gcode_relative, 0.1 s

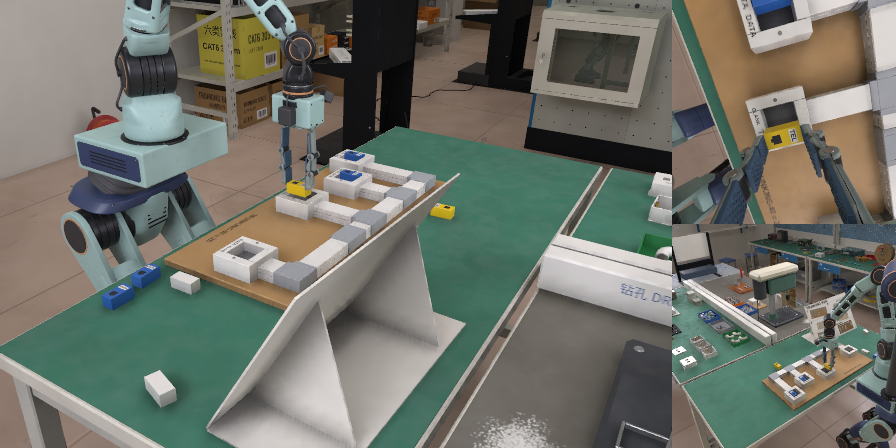R 352 104 100, 0 -1 -100, 100 1 0, 48. Base. Camera 1078 -928 613, -46 76 -45, 85 53 2

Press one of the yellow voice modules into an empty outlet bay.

G91 G1 X0.9 Y-0.2 Z-5.6 A0.0 B0.0 C0.0 S37.3
